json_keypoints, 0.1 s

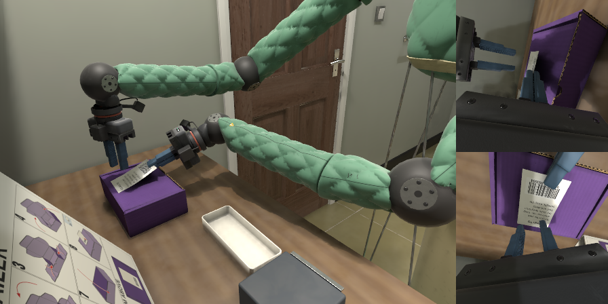R 845 -356 130, 3 1 -100, -63 78 -1, 29. L 761 -361 102, 94 -4 -33, -34 -9 -94, 0. Base. Camera 804 374 451, -31 -85 -42, -93 36 -6
{"right": {"points": [841.5, -357.1, 250.4, 860.4, -374.7, 130.7, 829.8, -337.0, 130.2]}, "left": {"points": [648.2, -357.2, 142.5, 757.8, -362.3, 92.9, 764.7, -360.6, 111.9]}, "base": [0.0, 0.0, 0.000]}

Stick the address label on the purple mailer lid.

{"right": {"points": [842.0, -355.1, 240.5, 860.9, -372.8, 120.8, 830.2, -335.1, 120.3]}, "left": {"points": [648.1, -357.4, 142.6, 757.8, -362.5, 93.1, 764.5, -360.8, 111.8]}}
